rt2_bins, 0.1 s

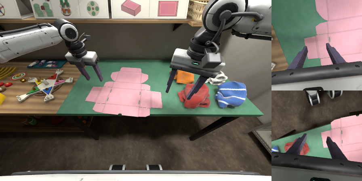R 394 -179 989, 0 -1 -100, 43 90 -1, 75. L 562 246 921, 13 -2 -99, -11 -99 0, 71. Base. Head 0 49. Camera 148 0 1280, 66 0 -75, 0 -100 0

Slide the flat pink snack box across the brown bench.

0 128 134 121 129 128 105 185 135 129 125 128 127 128 193 128 128 128 128 128
